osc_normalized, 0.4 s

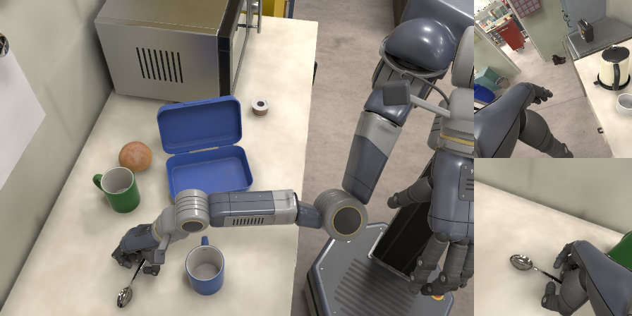R 620 -503 870, 31 10 -94, 33 -94 1, 14, tips 17 26 106, 18 68 108, 6 44 74, -10 40 66, -21 39 60. L 459 -77 1280, 13 -16 -98, -79 -62 0, 96, tips 15 12 123, 21 -106 124, 4 -106 125, -13 -107 122, -28 -104 102. Camera 777 -118 1770, -49 -35 -80, -59 81 1

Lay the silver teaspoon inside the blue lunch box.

[0.003, -0.003, -0.065, 0.001, 0.002, -0.013, 0.69, 0.000, 0.000, 0.000, 0.000, 0.000, 0.000, 0.000, 0.000, 0.000, 0.000, 0.000, 0.000, 0.000, 0.000, 0.000, 0.000, 0.000, 0.000, 0.000, 0.000, 0.000, -1.00, 0.000, 0.000, 0.000, 0.000, 0.000, 0.000, 0.000, 0.000, 0.000, 0.000, 0.000, 0.000, 0.000, 0.000, 0.000]
